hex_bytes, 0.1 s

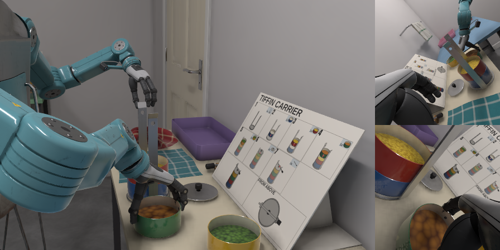R -64 413 728, -1 100 0, 82 1 57, 96, tips 15 -11 122, 21 109 121, 4 108 122. L -141 246 1134, 16 97 -20, -61 26 75, 60, tips 15 -9 125, 21 -84 125, 4 -84 125. Base. Camera 1232, 0 27 96, 100 -2 0

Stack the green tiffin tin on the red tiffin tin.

8027FE7BA80080080013D8008008008008008008008008008008008008008008005E1800800800800800800800800800800800800
